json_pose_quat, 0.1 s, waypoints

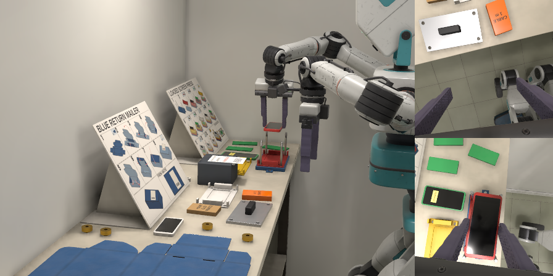R 482 -156 153, 2 -30 -95, -100 -5 -1, 58. L 290 301 148, 0 0 -100, 0 -100 0, 128. Base. Camera 79 1860 561, 30 -93 -22, -95 -31 1
{"right": {"position": [0.482, -0.156, 0.153], "rotation": [0.102, 0.716, -0.682, 0.112], "gripper": 0.058}, "left": {"position": [0.290, 0.301, 0.148], "rotation": [0.001, 1.000, 0.001, 0.000], "gripper": 0.128}, "base": [0.000, 0.000, 0.000]}

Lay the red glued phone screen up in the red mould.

{"right": {"position": [0.480, -0.154, 0.136], "rotation": [0.104, 0.700, -0.698, 0.105], "gripper": 0.050}, "left": {"position": [0.290, 0.301, 0.147]}}
